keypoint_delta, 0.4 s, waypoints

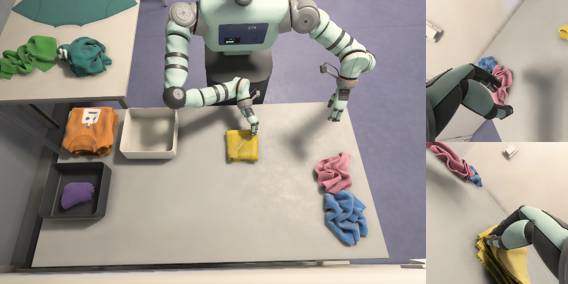R 146 1003 512, 13 90 -42, 27 -44 -86, 0, tips 13 33 105, 16 42 105, 2 40 106. L 409 836 509, 0 100 9, 7 -9 99, 39, tips 13 -14 104, 18 -65 105, 3 -65 105. Base. Camera 1797, -3 91 42, 100 3 0

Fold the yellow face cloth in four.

R499499504499502504501498497t500499499i502506500m501507499 L500500500500501495500500504t500500500i500499500m500500500 B500500500
